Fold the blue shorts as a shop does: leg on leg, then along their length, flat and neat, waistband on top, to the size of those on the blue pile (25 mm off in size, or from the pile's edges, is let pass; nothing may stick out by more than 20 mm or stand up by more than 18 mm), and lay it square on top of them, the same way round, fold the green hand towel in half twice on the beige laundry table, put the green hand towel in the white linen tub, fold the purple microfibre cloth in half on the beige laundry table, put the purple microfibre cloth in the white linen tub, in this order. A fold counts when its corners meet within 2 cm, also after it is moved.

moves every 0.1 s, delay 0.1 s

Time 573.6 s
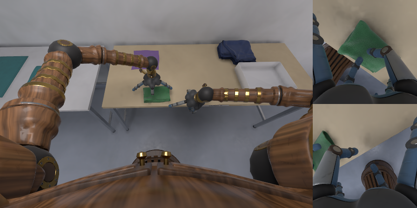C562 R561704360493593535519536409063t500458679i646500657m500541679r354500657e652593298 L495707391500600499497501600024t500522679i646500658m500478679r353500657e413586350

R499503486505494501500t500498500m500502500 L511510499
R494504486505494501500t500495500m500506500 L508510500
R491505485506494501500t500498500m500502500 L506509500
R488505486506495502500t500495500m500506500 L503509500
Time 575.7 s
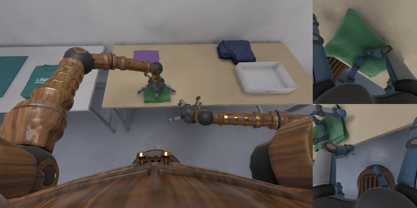C562 R549711345479584551537555425091t500445679i646500657m500555679r354500657e654607282 L501717390500600500498500600023t500522679i646500658m500480678r355500658e420593350

L500500487500501500500t500499500m500497502e501498501
L499500487
L499501487500501500500
L499501486500502500500
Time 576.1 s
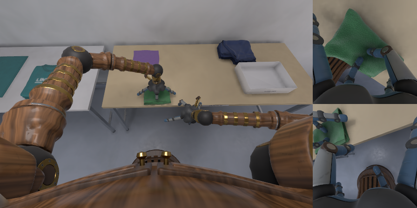C562 R549711345479584551537555425091t500445679i646500657m500555679r354500657e653607282 L501717385500600500499500600023t500522679i646500658m500479678r355500658e419592350

L500500486
L500500486499501500500m500497502
L500500487
L499501488500501500500
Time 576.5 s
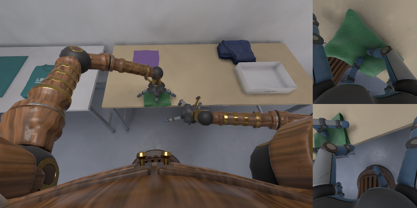C562 R549710345479584551537555425091t500445679i646500657m500555679r354500657e654607282 L502717380500600500501500600023t500522679i646500658m500479679r355500658e417592350

L499501489m500497501
L500500489500501500500
L499500491
L499501493499501500500m501496501
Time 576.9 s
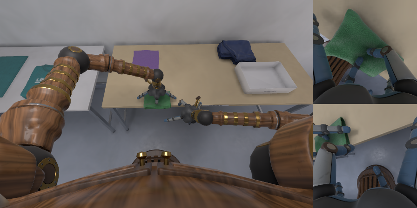C562 R549711345479584551537555425091t500445679i646500657m500555679r354500657e654607282 L502717376500600500502500600023t500522679i646500658m500479679r355500658e416592350

L499501495e503498501
Le503498501
hold
hold
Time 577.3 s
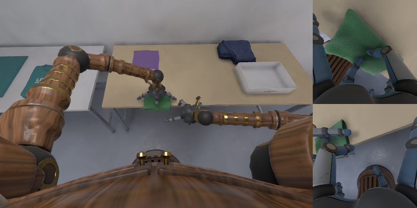C562 R549711345479584551537555425091t500445679i646500657m500555679r354500657e654607282 L502717374500600500503500600024t500522679i646500658m500478679r355500658e417591350

hold
L498495498501500499500t500501501m500496502
L498490498502499499500t500504501m500494502
L497487498503499499500t500505500m500494501
